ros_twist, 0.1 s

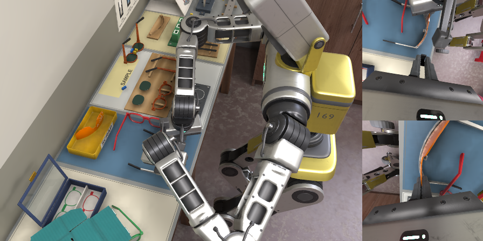R 333 96 40, 7 -17 -98, 94 35 0, 2. L 338 247 121, -3 -38 -93, -100 9 0, 12. Base. Camera 202 827 1040, 11 -63 -77, -98 -18 1

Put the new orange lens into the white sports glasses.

right_twist: {linear: {x: 0.000, y: -0.002, z: -0.039}, angular: {x: 0.00, y: 0.00, z: 0.00}}
right_gripper: {position: 0.000}
left_twist: {linear: {x: 0.000, y: 0.000, z: 0.000}, angular: {x: 0.00, y: 0.00, z: 0.00}}
left_gripper: {position: 0.000}
cmd_vel: {linear: {x: 0.000, y: 0.000}, angular: {z: 0.00}}
